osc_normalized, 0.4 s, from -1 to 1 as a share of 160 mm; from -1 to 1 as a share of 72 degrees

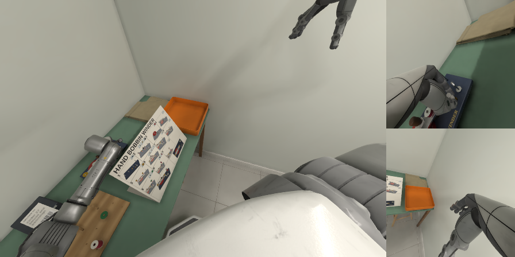R 383 -584 615, 0 0 -100, 100 0 0, 104, tips 9 -10 133, 25 112 135, 7 113 135, -11 113 131. L 719 207 42, 0 -1 -100, -99 -16 0, 1, tips 17 -38 134, 17 -62 136, 7 -49 68, -11 -47 60. Base. Camera 124 -37 736, 59 -29 -76, -45 -90 0

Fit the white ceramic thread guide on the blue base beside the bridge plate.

[0.002, -0.001, -0.001, 0.000, 0.000, 0.000, -1.00, 0.000, 0.000, 0.000, 0.000, 0.000, 0.000, 0.000, 0.000, 0.000, 0.000, 0.000, 0.000, 0.002, -0.001, -0.016, 0.000, 0.000, 0.000, 1.00, 0.000, 0.000, 0.000, 0.000, 0.000, 0.000, 0.000, 0.000, 0.000, 0.000, 0.000, 0.000, 0.000, 0.000, 0.000]
